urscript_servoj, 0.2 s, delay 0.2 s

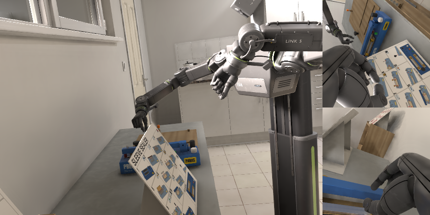R joints 46 72 -66 79 153 -49 -72, 507 -339 162, 5 52 -85, 71 59 40, 7, tips 13 25 103, 14 53 104, 6 36 62, -8 34 55, -18 33 49. L joints 125 76 -113 112 122 -64 -93, 471 268 368, 57 -2 -82, 34 92 21, 0, tips 15 -31 91, 16 -48 92, 6 -37 62, -8 -34 56, -18 -33 50. Torso joints 789. Base. Camera 1009 1031 535, -40 -90 -18, -90 42 -13
servoj([0.8020, 1.2604, -1.1489, 1.3857, 2.6717, -0.8494, -1.2626]) # right
rq_move(233) # right
set_thumb([0.013, 0.025, 0.103]) # right
set_index([0.014, 0.053, 0.104]) # right
set_middle([0.006, 0.036, 0.062]) # right
set_ring([-0.008, 0.034, 0.055]) # right
set_little([-0.018, 0.033, 0.049]) # right
servoj([2.1823, 1.3244, -1.9706, 1.9615, 2.1373, -1.1193, -1.6148]) # left
rq_move(255) # left
set_thumb([0.015, -0.031, 0.091]) # left
set_index([0.016, -0.048, 0.092]) # left
set_middle([0.006, -0.037, 0.062]) # left
set_ring([-0.008, -0.034, 0.056]) # left
set_little([-0.018, -0.033, 0.050]) # left
set_torso([0.789])
set_base([0.000, 0.000, 0.0000])

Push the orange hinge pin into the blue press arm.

servoj([0.5229, 1.2127, -0.8283, 1.1826, 2.8978, -1.0234, -1.2716]) # right
rq_move(198) # right
set_thumb([0.012, 0.018, 0.105]) # right
set_index([0.013, 0.062, 0.106]) # right
set_middle([0.005, 0.036, 0.062]) # right
set_little([-0.018, 0.033, 0.050]) # right
servoj([2.1807, 1.3249, -1.9719, 1.9629, 2.1353, -1.1170, -1.6149]) # left
set_middle([0.006, -0.037, 0.063]) # left
set_ring([-0.009, -0.034, 0.056]) # left
set_torso([0.790])
set_base([0.000, 0.000, -0.0004])
